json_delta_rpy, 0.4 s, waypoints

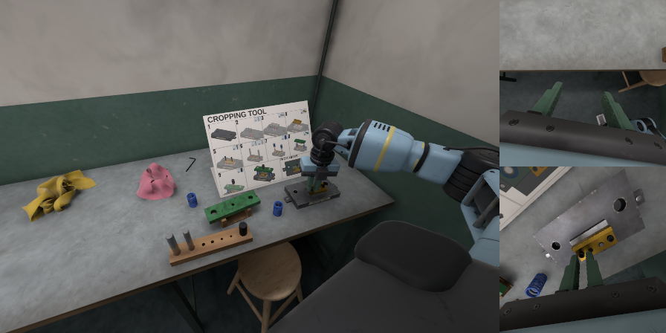R 461 -480 66, 0 0 -100, -53 -85 0, 13. L 461 330 146, 42 -20 -89, -44 -90 0, 68. Base. Head -32 39. Camera 177 -45 546, 66 -41 -63, -53 -85 0

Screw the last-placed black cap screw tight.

{"right": {"position": {"x": -0.6, "y": -5.3, "z": -0.7}, "rotation": {"roll": 0.0, "pitch": 0.0, "yaw": 45.5}, "grip": 0.11}, "left": {"position": {"x": -0.1, "y": 0.0, "z": 0.0}}, "base": {"forward": -0.1, "left": -0.1, "turn_left": 0.0}}
